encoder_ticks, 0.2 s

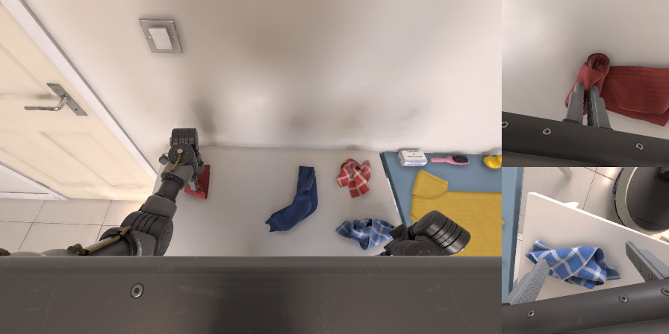R joints -15 -6 35 125 11 -109 -77, 235 -421 863, 0 0 -100, -51 86 0, 110. L joints 22 -1 -12 69 16 -111 79, 472 215 809, -34 3 -94, 93 -10 -34, 7. Torso joints 886. Base. Head 0 60. Camera 117 0 1565, 50 0 -87, 0 -100 0
1876,1975,2451,3469,2173,808,1173,110,2294,2039,1906,2837,2231,781,2950,7,886,0,0,2048,2048,2730

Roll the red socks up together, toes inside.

1880,1983,2452,3493,2170,775,1179,110,2295,2044,1901,2864,2230,751,2955,6,872,0,0,2048,2048,2730
